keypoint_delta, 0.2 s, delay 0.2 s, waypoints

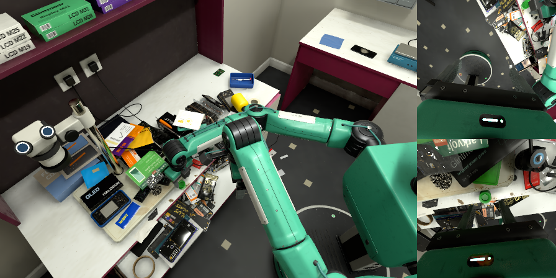R -139 932 484, 0 100 0, 64 0 77, 54. L 64 665 350, 0 100 0, -9 0 100, 110. Camera 1089, -2 80 60, 100 3 0

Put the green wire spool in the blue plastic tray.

R497532499 L500500500500500500500500500
